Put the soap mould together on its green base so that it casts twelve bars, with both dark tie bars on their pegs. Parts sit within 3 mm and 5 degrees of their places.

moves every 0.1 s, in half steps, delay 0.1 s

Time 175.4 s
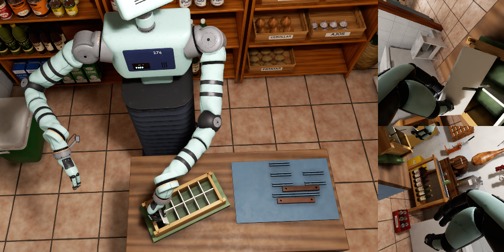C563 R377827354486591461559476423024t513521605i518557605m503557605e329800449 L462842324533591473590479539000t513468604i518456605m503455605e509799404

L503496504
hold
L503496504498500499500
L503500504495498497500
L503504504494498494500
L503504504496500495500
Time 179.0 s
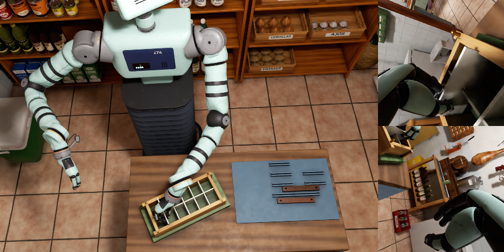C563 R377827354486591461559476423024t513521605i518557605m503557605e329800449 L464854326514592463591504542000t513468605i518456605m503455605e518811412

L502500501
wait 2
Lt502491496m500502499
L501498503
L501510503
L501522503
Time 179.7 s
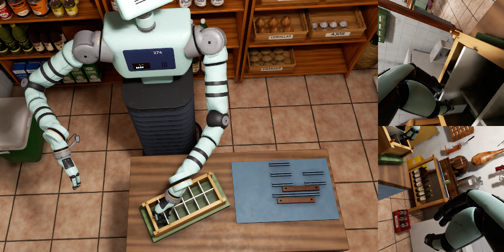C563 R377827354486591461559476423024t513521605i518557605m503557605e329800449 L464855326514592463590504542000t513468604i518456605m503455605e517811412

L501522503
L501516503
L501508503
hold
hold
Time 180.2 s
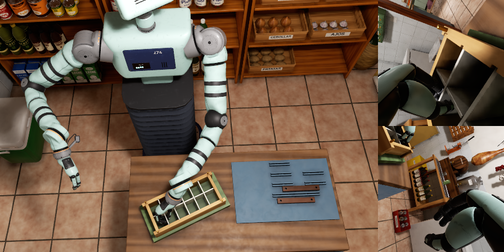C563 R377827354486591461559476423024t513521605i518557605m503557605e329800449 L464860326514592463591504542002t513470605i518456605m503455605e516812413

Lt500495499i500503499m500501500
Lt500501500i500501500m500501500
Li500499500m500499500
Lt500501500i500498500m500498500
Lt500502500i500497500m500497500
Lt500502500i500497500m500496500
Lt500509499i500490500m500491500
Li500490500m500490500
Lt500506500
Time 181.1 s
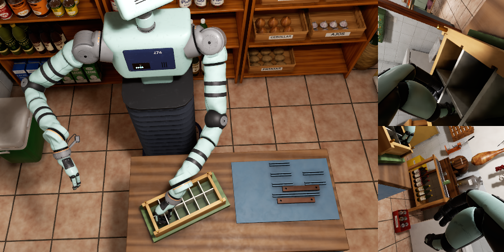C563 R377827354486591461559476423024t513521605i518557605m503557605e329800449 L464860326514592463591504542013t513475604i518449605m503448605e516812413

hold
Li500498500
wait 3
L504496502
hold
L501482503
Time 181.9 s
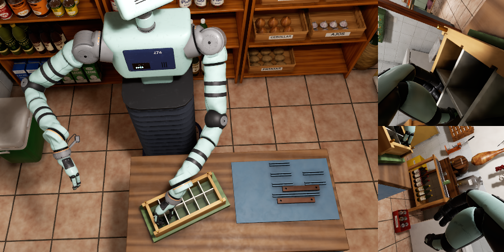C563 R377827354486591461559476423024t513521605i518557605m503557605e329800449 L464860326514592463591504542024t513479605i518443605m503442605e516811413

L501458503
L503440504
L503434504
L502442501
L502452501
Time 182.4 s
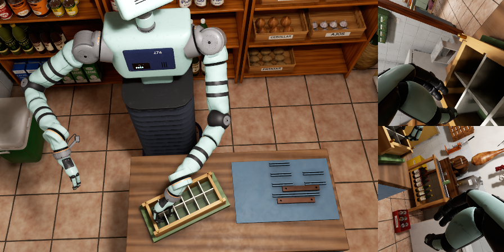C563 R377827354486591461559476423024t513521605i518557605m503557605e329800449 L464847326514592462591504542024t513479605i518442605m503442605e519809411

L502468501
L502486501
L503494504
L503496504
hold
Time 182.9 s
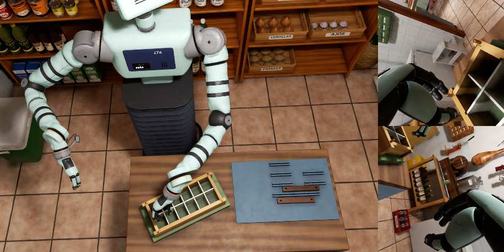C563 R377827354486591461559476423024t513521605i518557605m503557605e329800449 L464842326514592463591504542024t513479605i518442605m503442605e520808411

hold
hold
L504498502
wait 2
L503496504
hold
B500499500
B500493500
B500484500
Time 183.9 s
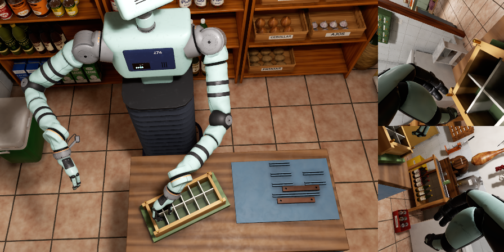C563 R377826354486591461559476423024t513521605i518557605m503557605e328800449 L464842326513592463591504542024t513479605i518442605m503442605e519808411

B500482500
B500489500
hold
hold
hold
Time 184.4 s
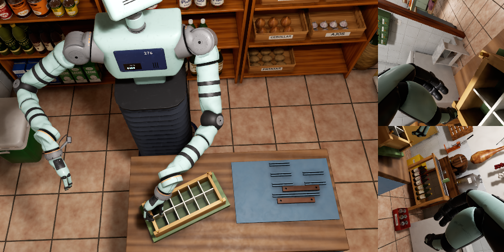C563 R369827354486591461559475423024t513521605i518557605m503557605e323800449 L456842325514592463591503542024t513479605i518442605m503442605e514808411

hold
hold
hold
hold
hold
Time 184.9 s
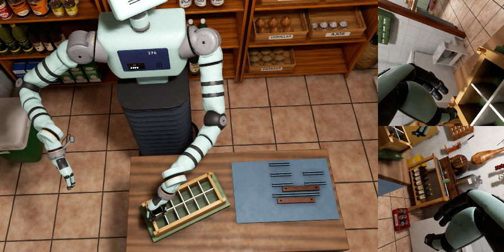C563 R371827354486591461559476423024t513521605i518557605m503557605e323800449 L458842326514592463591504542024t513479605i518442605m503442605e514808410

hold
hold
R505494503 L505496503
Re497504496 L501494503e500508496
R499496502e494508494 Le501516494
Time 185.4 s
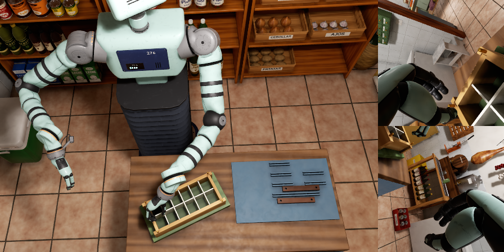C563 R371826354486591460559476423024t513521605i518557605m503557605e323800449 L458842326513592463591504542024t513479605i518442605m503442605e514809410

R499496502e491512491 Le505522491
Re491512491 Le506524489
Re491514488 Le505528487
Re491514488 L504494502e505528487
Re491512488 Le505528487
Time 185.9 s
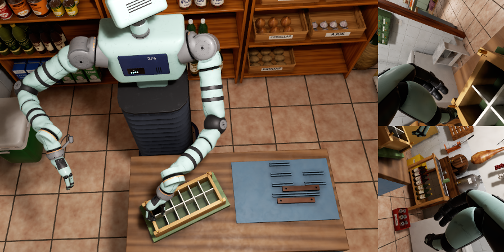C563 R371827354486591461559476423024t513521605i518557605m503557605e320804447 L458842326514592463591504542024t513479605i518442605m503442605e516816408

Re491510488 Le504528484
R501496503e492512489 L501496503e503526486
Re494510490 Le502522488
R502496501e495506493 L502496501e501516489
Re497506494 Le502512492
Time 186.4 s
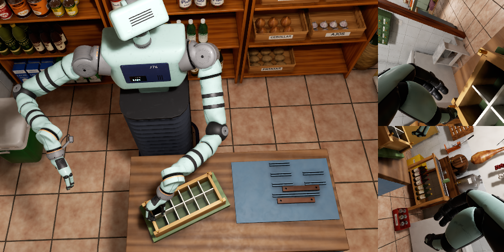C563 R371826354486591461559476423024t513521605i518557605m503557605e318806444 L458842326514592462591504542024t513479605i518442605m503442605e517823404

R503498504 L503498504
hold
hold
hold
hold
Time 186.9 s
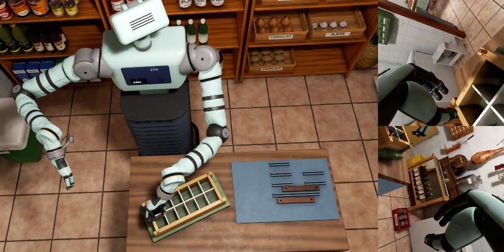C563 R371826354486591460559476423024t513521605i518557605m503557605e317806444 L458842326514592463591504542024t513479605i518442605m503442605e517824404

hold
L536498501502492501500t500506500i499494501m500494501
L572500501504484502500t500507500i499493501m500493501
L594502504505480503500i500494500m500494500
L605502505505478503500
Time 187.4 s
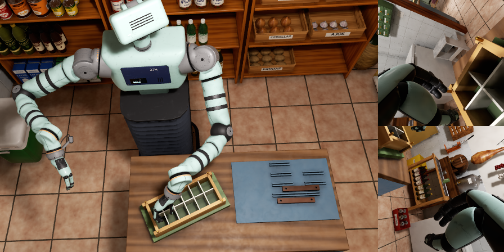C563 R371827354486591461559476423024t513521605i518557605m503557605e317806444 L471842326516593466586504551036t513484605i518436606m503436606e525825407

L607502504505476503500
L605502503506476501500
L605502505506476501500
L605502508505476503500e545504527
L604502510505476503500e541504529
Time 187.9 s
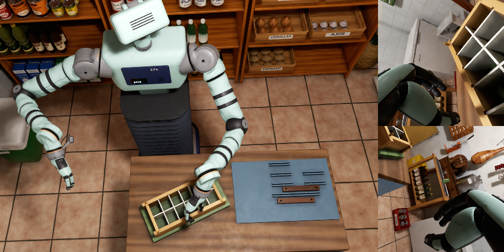C563 R371827354486591461559476423024t513521605i518557605m503557605e317807444 L500844327520595475572503569038t513486605i518436605m503435605e540826414

L604502510505476503500e542500528
L606502510504476505500e540496527
L605502512503476504500
L604500514504476502500
L604502514505476503500
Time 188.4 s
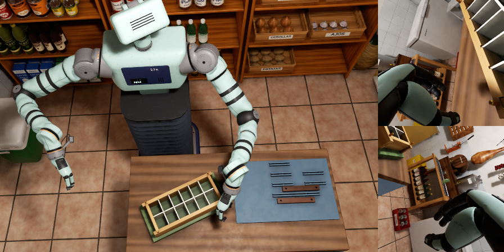C563 R371827354486591461559476423024t513521605i518557605m503557605e317807444 L529845330521596484554502584038t513486605i518436605m503435605e551825423

L604502514504476505500
L603502516504476505500
L604500518503476504500
R501496503 L603502520503476504500
L603502520503476504500
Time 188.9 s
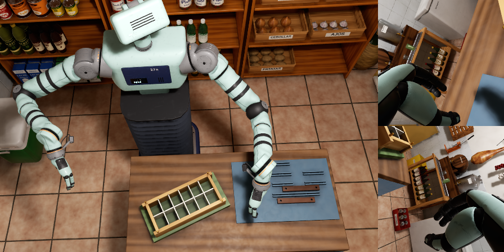C563 R371827354486591461559476423024t513521605i518557605m503557605e317807444 L558846335519598492533501594038t513486605i518436605m503435605e560822430

L602502522503476504500e516490513
L602500522502476505500
L601502524502476505500
L600506525503476504500
L596512525501476503500
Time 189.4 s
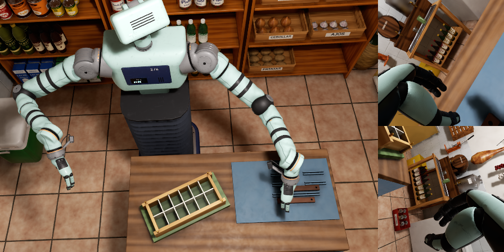C563 R371826354486591461559476423024t513521605i518557605m503557605e317806444 L587848341514599498511500599038t513486605i518436605m503435605e565817433

L577530522501480503500
L553546516501482503500
L526548507
L505538503
L497520501
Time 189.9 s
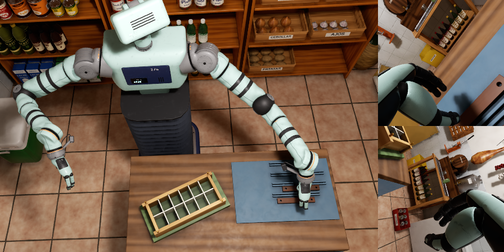C563 R371826354486591461559476423024t513521605i518557605m503557605e317807444 L600859344512599500498500600038t513486605i518436605m503435605e564818433

hold
hold
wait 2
L499498502
L499508502
L496528503500498500500
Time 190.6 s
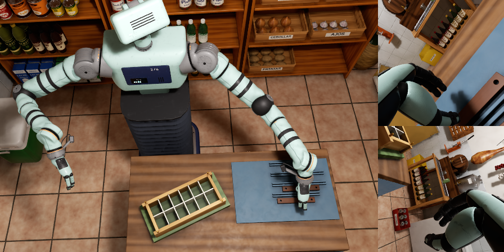C563 R371826354486591461559476423024t513521605i518557605m503557605e317806444 L600860344512599500498500600038t513486605i518436605m503435605e564819432

L495540502
L496538503
L498526504
L498516504
L497508496
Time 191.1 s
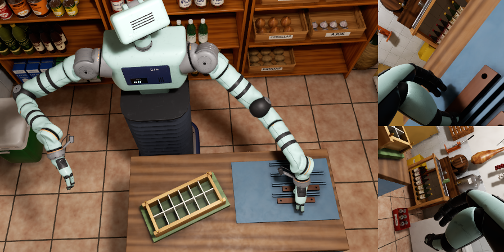C563 R371826354486591461559476423024t513521605i518557605m503557605e317806444 L599870344512599501498500600037t513485605i518436605m503435605e562821432

L500504488
L500502488t500502500
L499504497t500501500
L498506504
hold
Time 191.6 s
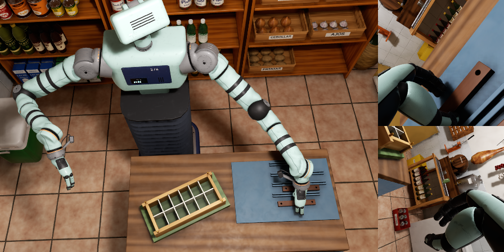C563 R371827354486591461559476423024t513521605i518557605m503557605e317807444 L599872342512599501498500600038t513486605i518436605m503435605e560821429

L500500504
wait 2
Li499501500
hold
Lt500495500i500505500m500505500
hold
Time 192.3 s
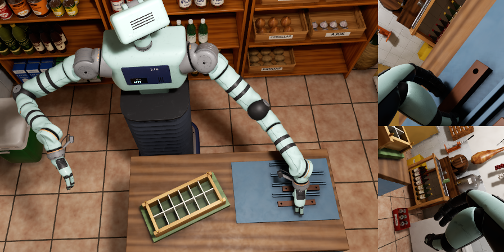C563 R371827354486591461559476423024t513521605i518557605m503557605e317807444 L599872342512599500498500600038t513486605i517435605m503435605e560821429

Lt500495500
Lt500495500i500505500m500505500
Lt500495500i500505500m500505500
Li500505500
Lt500495500i500506500m500505500
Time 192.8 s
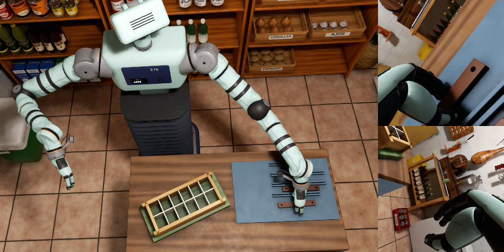C563 R371827354486591461559476423024t513521605i518557605m503557605e317807444 L599872342512599500498500600025t513479605i518440605m503444605e560821429

Lt500495500i500506500m500505500
Lt500500499i500506500m500502500
Lt500501500i500507500m500499500
Li500507499
Li500508499
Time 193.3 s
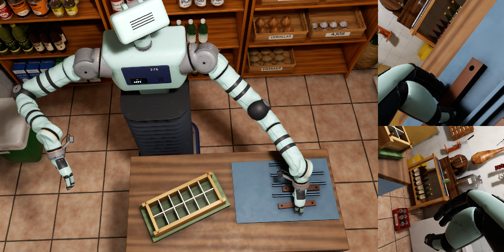C563 R371827354486591461559476423024t513521605i518557605m503557605e317807444 L599872342512599500498500600021t513478605i518445606m503445606e560821429

Lt500497499i500504499m500502499
Lt501491498i500505499m500503499
Lt501488497i500506498m500504499
Lt501490498
L500490504i499507498
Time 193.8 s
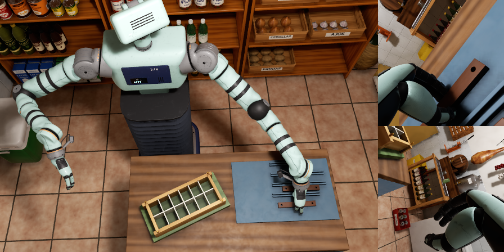C563 R371827354486591461559476423024t513521605i518557605m503557605e317807444 L599872342512599500498500600018t513477604i518447606m503446605e560821429

L500468504
L499446502
L499436502
L498450504t501494498i500505498
L499474502
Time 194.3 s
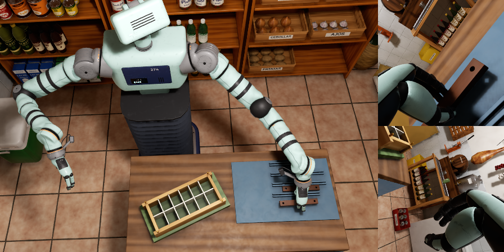C563 R371826354486591461559476423024t513521605i518557605m503557605e317806444 L599861342512599500498500600018t513477605i517447606m503447605e563818431

hold
Lt500493499i500505499
hold
hold
L498496504
